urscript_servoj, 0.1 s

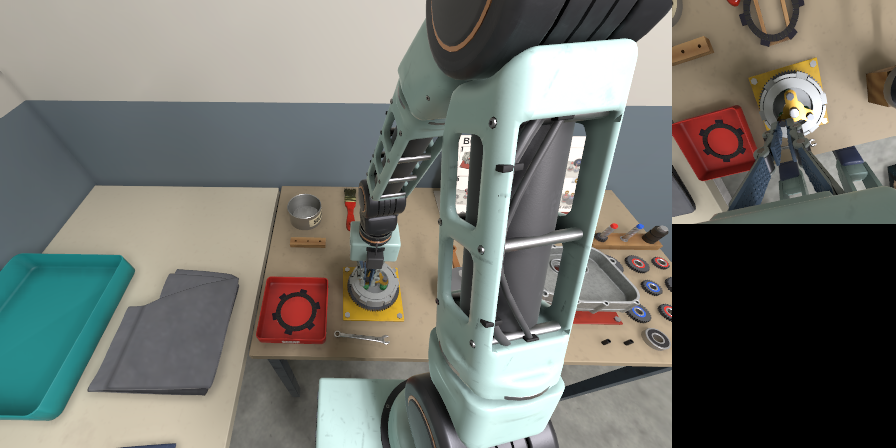R joints -13 22 -1 137 1 21 12, 345 67 121, 0 0 -100, -1 -100 0, 10. Torso joints 401. Base. Camera -4 136 752, 63 1 -77, 2 -100 0
servoj([-0.2184, 0.3860, -0.0093, 2.3961, 0.0096, 0.3590, 0.2082])
rq_move(236)
set_torso([0.401])
set_base([0.000, 0.000, 0.0000])

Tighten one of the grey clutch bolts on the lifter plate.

servoj([-0.2711, 0.3870, -0.0611, 2.3953, 0.0654, 0.3600, 0.3580])
rq_move(243)
